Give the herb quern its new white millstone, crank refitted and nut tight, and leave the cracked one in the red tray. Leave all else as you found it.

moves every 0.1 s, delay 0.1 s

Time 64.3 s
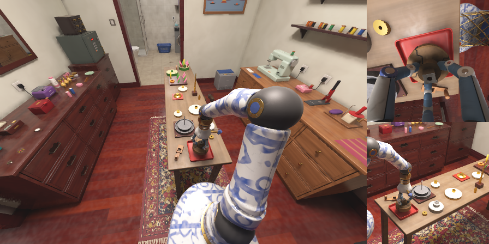C545 R528660360500600499443500418038t500474645i526515646m478513646e548547308 E499546

R499515502
R499509502
R499503501
hold
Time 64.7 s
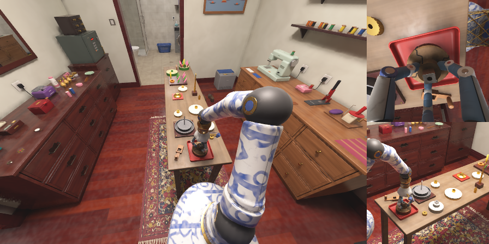C545 R528667361500600500443500418038t500474645i526515646m478513646e548550313 E499546

Rt500523489i465480477m534486479
hold
R499502502t500518493i472484485m526488486
R499501502t500506498i490494497m510496497
Rt500499500i500500501m499500500
R500500502t500499500i501500500m499501500
R500498502t500498500i501500500m499501500
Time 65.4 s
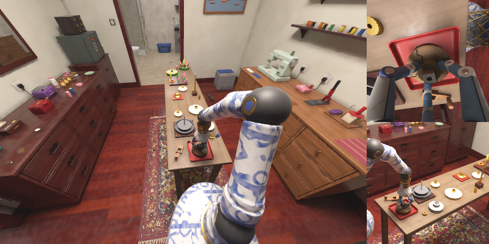C545 R528667360500600500443500418042t500472645i527516647m476513647e548550313 E499546

R499491502i502501499m499501499
R499484504t500494500i504502500m494504500
R502478509t500491501i507504500m491505500
R505475517i504503500
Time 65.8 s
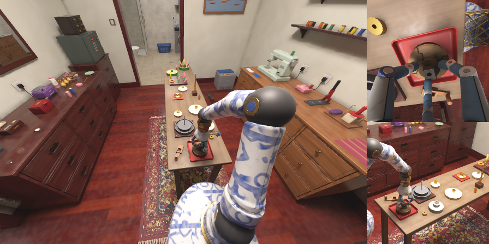C545 R528662361500600500443500418049t500468646i530517647m473516646e548548310 E499546

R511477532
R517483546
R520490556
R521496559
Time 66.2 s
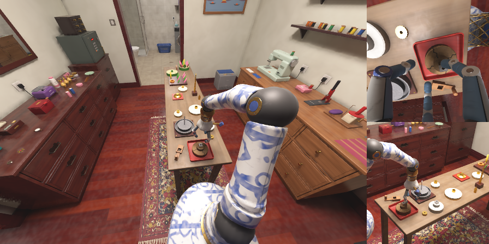C545 R534652376500600499443499418060t500462646i533520646m467519646e551553317 E499546

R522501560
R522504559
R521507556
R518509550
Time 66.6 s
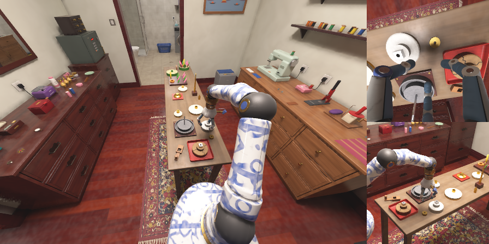C545 R544652400500600498443499418061t500462646i533520646m467519646e555569333 E499546

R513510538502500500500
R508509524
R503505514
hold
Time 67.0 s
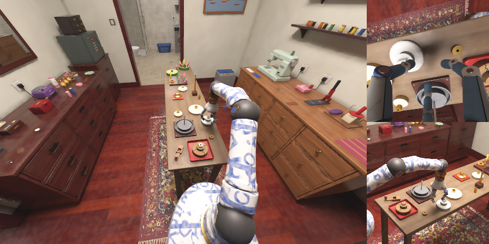C545 R549656412500600500443500418061t500462646i533520646m467519646e554579340 E499546

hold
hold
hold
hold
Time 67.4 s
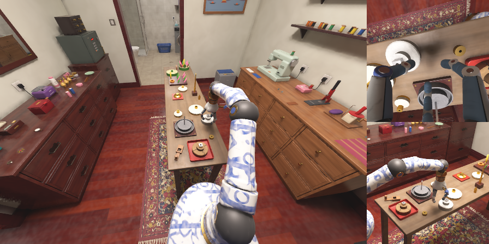C545 R549656412500600500443500418061t500462646i533520646m467519646e554579340 E499546

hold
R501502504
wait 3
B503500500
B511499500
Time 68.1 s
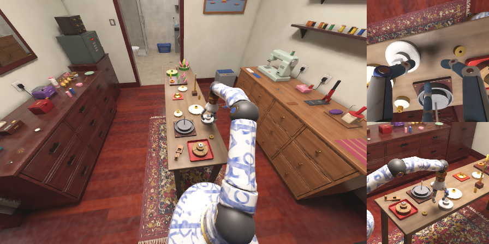C545 R549656412500600500443500418061t500462646i533520646m467519646e554579340 E499546

B520498500
B524498500
B520499500
B511499500
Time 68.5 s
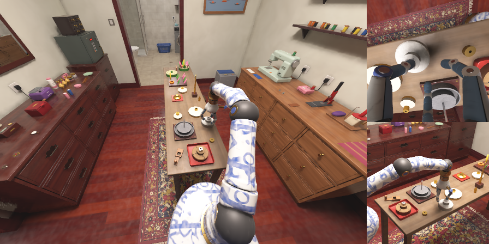C545 R549656412500600500443500418061t500462646i533520646m467519646e554579339 E499546

hold
hold
hold
hold
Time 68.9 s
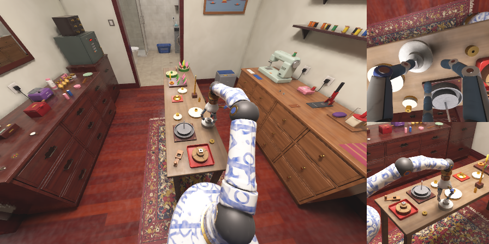C545 R549656412500600500443500418061t500462646i533520646m467519646e554579339 E499546

hold
R501503510t500501500i499499500m501499500
R503506518t500503499i496497499m504498499
R504511526t500501500i499499500m501499500
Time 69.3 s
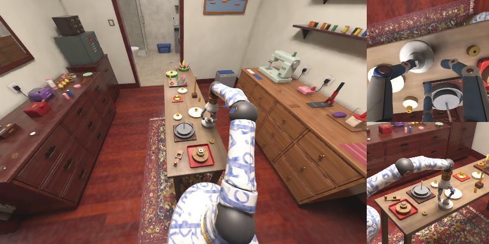C545 R549657415500600500443500418059t500463646i532519646m468519646e554582342 E499546

R505515528
R503518521
R501519513
R500516508
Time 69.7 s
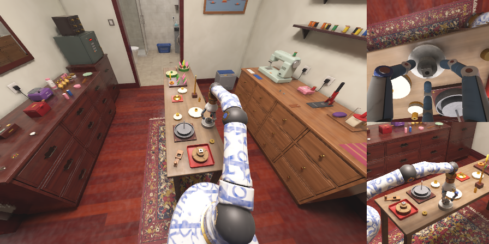C545 R550664421500600500443500418058t500463646i532518646m468518646e552593347 E499546

R500513507
R501508506
hold
R500501507
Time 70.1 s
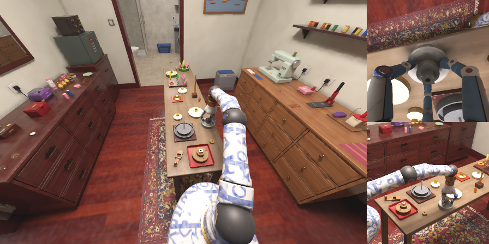C545 R550668421500600500443500418058t500463646i532518646m468518646e552594347 E499546

hold
R500501506t500502500i498499500m502499500
Rt500505500i496498500m504498500
hold
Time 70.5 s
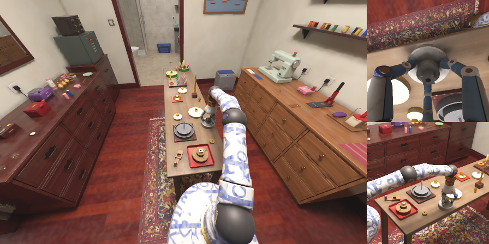C545 R550668421500600500443501418056t500464646i531518646m469518646e552594347 E499546

Rt500505500i496498500m504498500
Rt500505500i496498500m504498500
Ri496498500m504498500
Rt500499500i496498500m504498500
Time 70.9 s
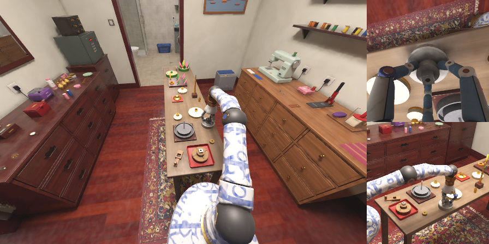C545 R550668421500600500443501418045t500470647i526515646m474515646e552594347 E499546

Rt500499500i496498500m499500500
Rt500502500i499499500m501499500
Rt500513496i486492494m515492494
Rt500524490i474485485m528484485
Rt500530485i466480477m535480477
R500499506m534481478
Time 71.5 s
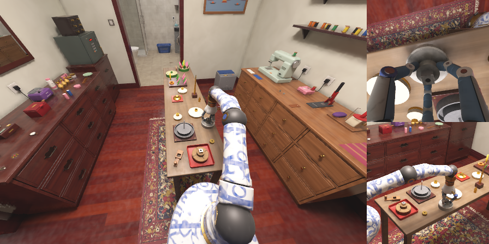C545 R550668421500600500443500417040t500472646i524514646m476514646e552594347 E499546

R501491506t500528486
R499481506500500501500m533482479
R493466504
R486455499
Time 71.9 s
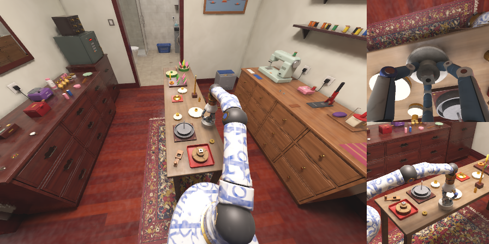C545 R549661420500600500443500418039t500473646i524514646m476513646e552591346 E499546

R476452494
R468456490
R463461488
R461465486
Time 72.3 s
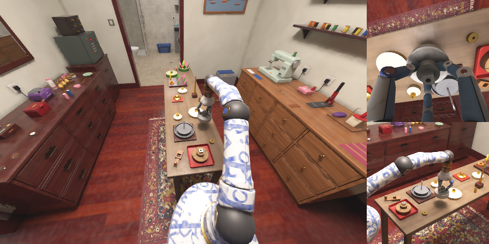C545 R536643415500600501443501418039t500473646i523514646m476513646e547578340 E499546

R458468484
R456471482499500500500
R455475482
R455479482
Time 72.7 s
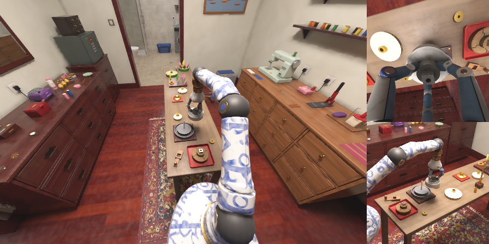C545 R520632407500600501443501418039t500473646i523514646m476513646e541570335 E499546

R459488484t500527487m534483479
R466496487
R480505494
R491509499
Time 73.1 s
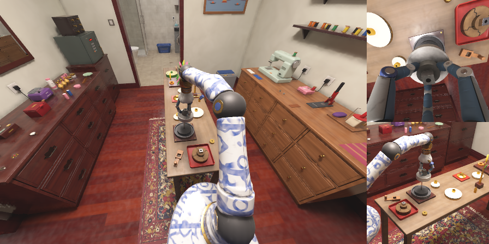C545 R504629399500600500443500418039t500473646i524514646m476514646e535564331 E499546

R498507502
hold
hold
hold
hold
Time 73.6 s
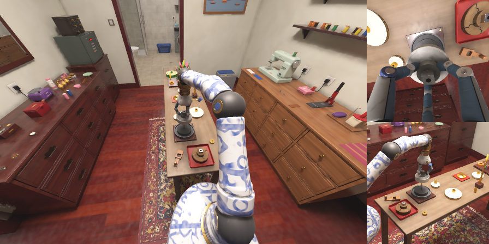C545 R503632398500600500443500418039t500473646i524514646m476514646e534564331 E499546

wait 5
R499497503
hold
hold
hold
R500499503
R500500504i466481478m534484479
R499501504
R499502504
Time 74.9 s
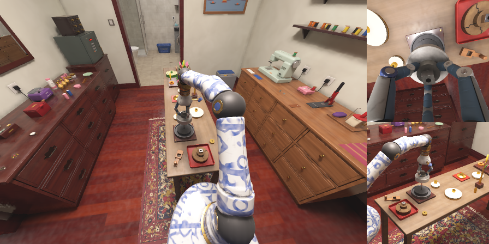C545 R503632399500600500443500418039t500473646i524514646m476514646e534564331 E499546

R499502503
R500501503
R500501503
R499501503
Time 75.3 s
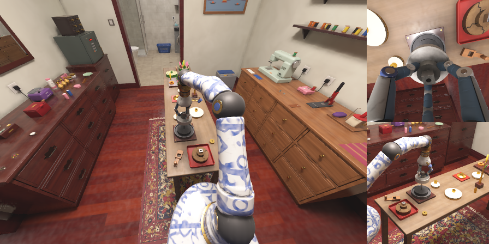C545 R503634399500600500443500418039t500473646i524514646m476514646e535565331 E499546

R499501503
R499502503
R500502503
R499502503
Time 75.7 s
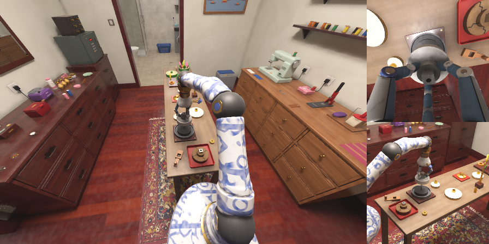C545 R503636399500600500443500418039t500473646i524514646m476514646e535565331 E499546

hold
R499499503
hold
hold
hold
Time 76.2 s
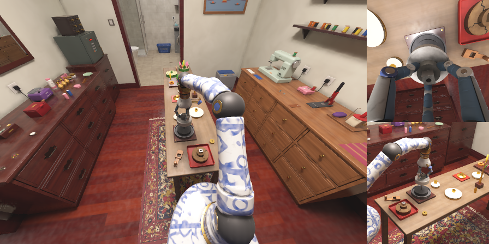C545 R503637399500600500443500418039t500473646i524514646m476514646e535565332 E499546

R500506503
R500516503
R500525503
R499528502t501526487i465481477m535484478
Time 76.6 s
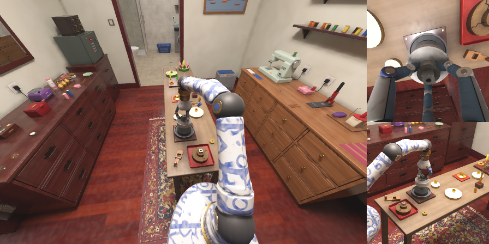C545 R503644399500600500443500418039t500473646i524514646m476514646e535567333 E499546

R499526502
R499523502
R500516502
R499509502
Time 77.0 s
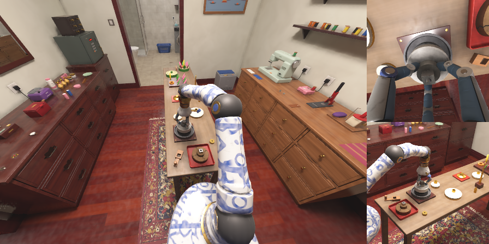C545 R503655399500600500443500418039t500473646i524514646m476514646e535569335 E499546

R499503502
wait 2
Rt500486500i504502500m495503500
Rt500474503i508505500m492505500
Rt500474502i510506499m490506499
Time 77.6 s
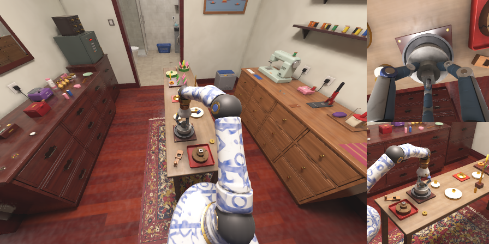C545 R503656399500600500443500418043t500469645i525514646m475514646e535570335 E499546

Rt500474500i509506500m491506500
R499503503t500481499i501500501m499500501
Rt500487500i496497501m504497501
Rt500493501
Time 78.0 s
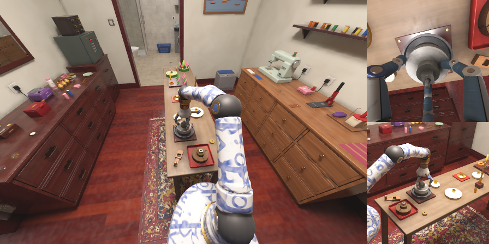C545 R503656399500600500443500418077t500437647i533519646m467520646e535570336 E499546

Rt500494500m504497500
Rt500494500
Rt500493500
Rt500494500
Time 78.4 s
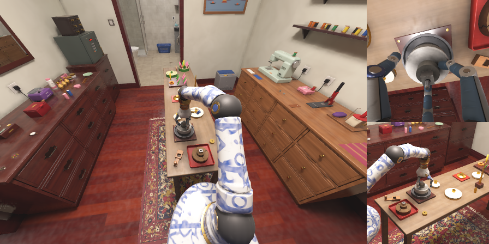C545 R503656399500600500443500418074t500430648i528516646m472516646e535570335 E499546

Rt500493499
R500499504t500492498
R500492504
R499484503
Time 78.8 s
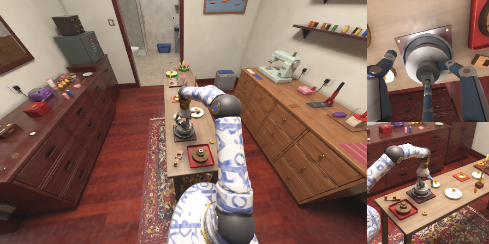C545 R503655399500600500443500418081t500420646i528516646m472516646e535569335 E499546

R498476499499498500500t500499500
R498471494499497500500
R495474480500495500500
R491480465500494500500
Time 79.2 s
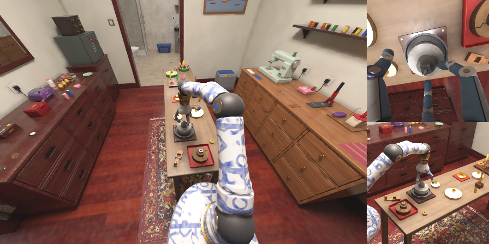C545 R503645396500600500446500416082t500418646i528516646m472516646e536563329 E499546

R490490453500494500500
R489501447499493500500
R489511445499493500500
R489518445499493500500
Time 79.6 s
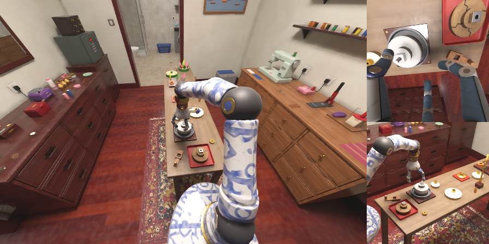C545 R498642374500600501454501411082t500418646i528516646m472516646e536550314 E499546

R490525448499492500500
R490530452498492500500
R492534462498493500500
R494536473499495500500
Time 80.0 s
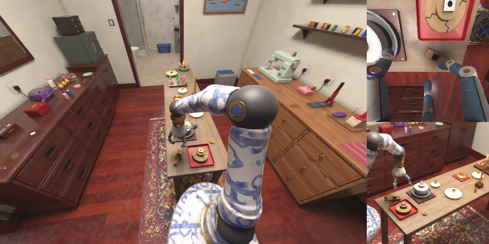C545 R494651354500600500463500407082t500418646i528516646m472516646e535546308 E499546

R496529486500496501500
R497520494500497501500
R498510499
hold
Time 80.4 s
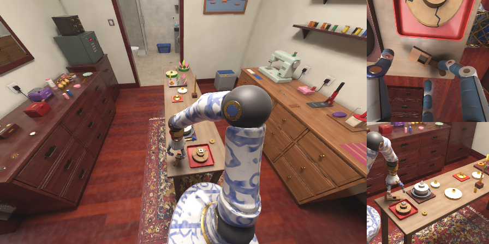C545 R493664345500600500470500405082t500418646i528516646m472516646e533547310 E499546

hold
hold
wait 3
R498501502
hold
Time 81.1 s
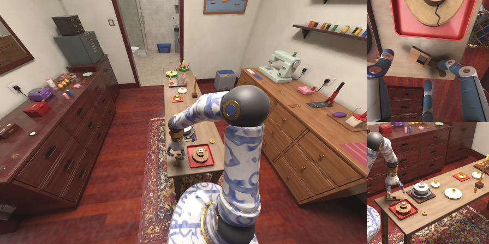C545 R493664346500600500470500405082t500418646i528516646m472516646e533547310 E499546

R498501502
hold
hold
R500508503
R501515505
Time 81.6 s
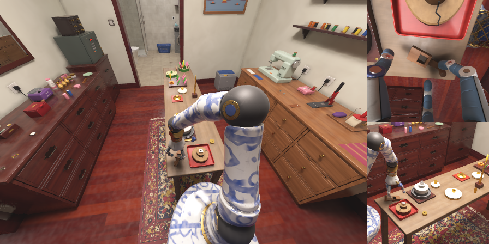C545 R493665346500600500470500405082t500418646i528516646m472516646e533548312 E499546

R500520505
R499523503
R499521501
R499516501
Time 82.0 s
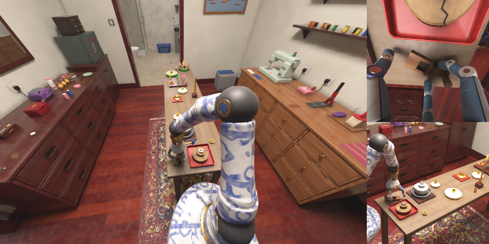C545 R493674347500600500470500405082t500418646i528516646m472516646e531552317 E499546

R499509501
hold
hold
hold
Rt500517500i496497500m504498500
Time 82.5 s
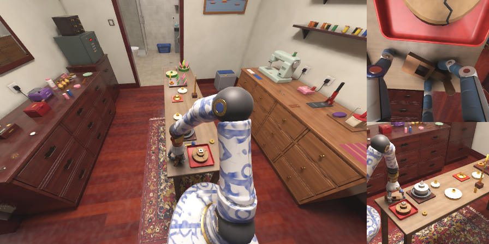C545 R493676347500600500470500405082t500418646i528516646m472516646e531553319 E499546

Rt500523500i491495500m509495500
Rt500522500i490494500m510495500
Rt500517500i490494500m510494500
Rt500516500i490495500m509495500
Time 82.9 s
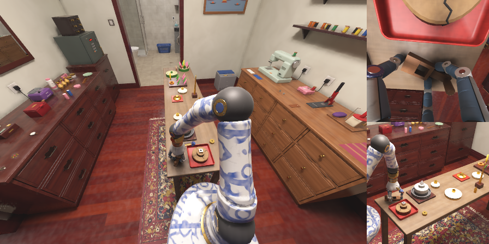C545 R493676347500600500470500405053t500441647i519511647m481512647e531553319 E499546

Rt500506500i497498498m502498498
Rt500511500i491493494m509493494
Rt500517498i485488489m515488489
R499497502t500519499i485487490m516487490
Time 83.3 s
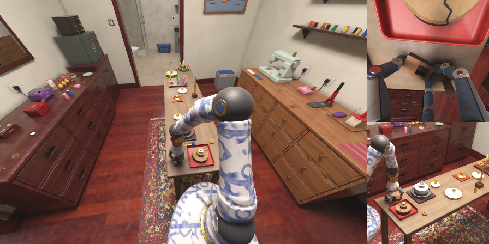C545 R493676347500600500470500405048t500443647i516512646m484512645e531553319 E499546

R499489502t500519498m514488491
R500481507499504500500i487488492
R501476515499511500500m513488492
R502472526500519500500
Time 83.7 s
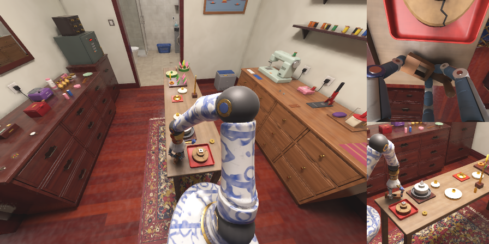C545 R494668349500600499462500407048t500444646i516511645m484511645e533551315 E499546

R502467536500524500500
R503466543499527500500
R504466547499528500500i488487492
R504468548500528500500
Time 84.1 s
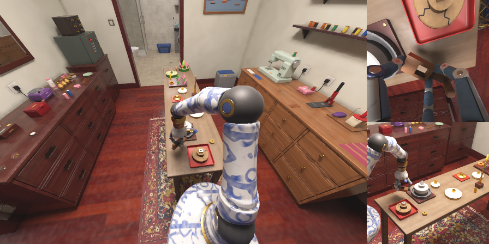C545 R495653366500600499430499429048t500444646i516511645m484511645e534551316 E499546

R505469550500529499500
R505471550500528499500i488487492m512487493
R504474552500527500500
R504480548501525500500
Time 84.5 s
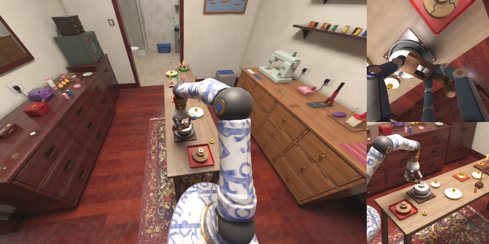C545 R498640386500600499407500464047t500443646i516511645m484511645e531557324 E499546

R504490542501521500500
R502500530500514500500
R501509517500508500500
R499511508501504500500
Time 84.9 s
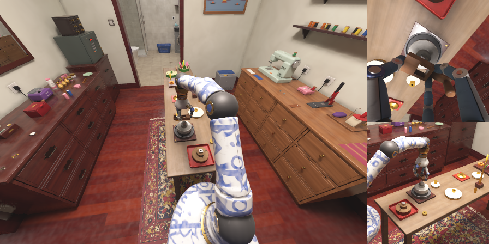C545 R499639398500600499401500487047t500443646i516511645m484511645e529565331 E499546

R499506504
Ri489486492m511487492
hold
hold
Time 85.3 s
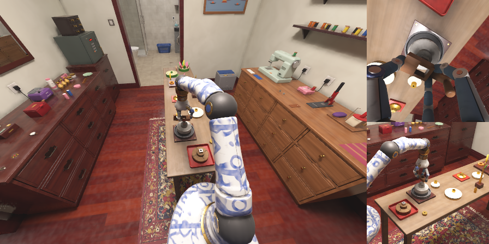C545 R499640398500600500401500488047t500443646i516510645m484510645e529565331 E499546

hold
Rt500519499m510488494
hold
hold
hold
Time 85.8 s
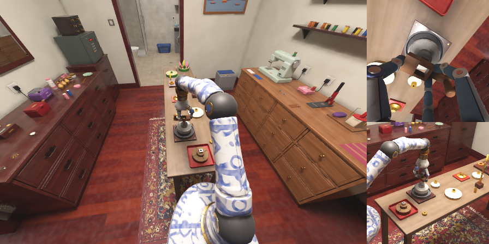C545 R499640398500600500401500488048t500443646i516510645m484510645e529565331 E499546

Ri490487493m509487493
R500500504
hold
hold
R499501503
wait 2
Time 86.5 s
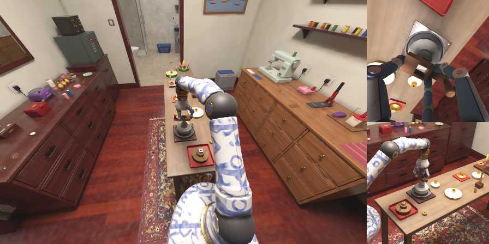C545 R500640399500600500401500488047t500442646i516510645m484510645e529565331 E499546

R498502502502500499500
R496504501503500498500
R496505500503500497500
R498506501503500498500i491487494m508487494
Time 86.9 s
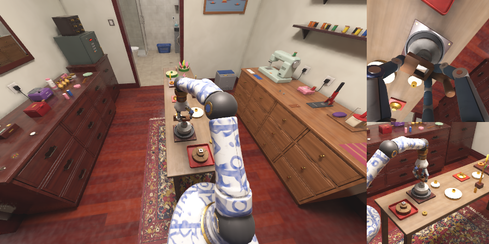C545 R499642398503600504401503488047t500442646i516510645m484510645e528564330 E499546

R499506501502500498500
R498505502502500498500
R498506503
R499506502501500499500
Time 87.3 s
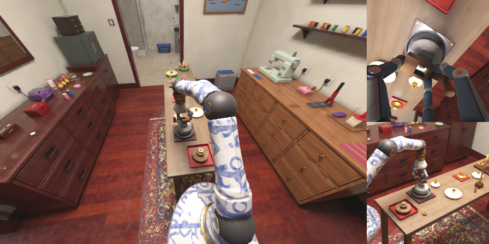C545 R499644398505600507401506488048t500442646i516509645m484510645e527563329 E499546

R499507501502500498500
R498506502503500498500
R499506502502500498500
R499506503
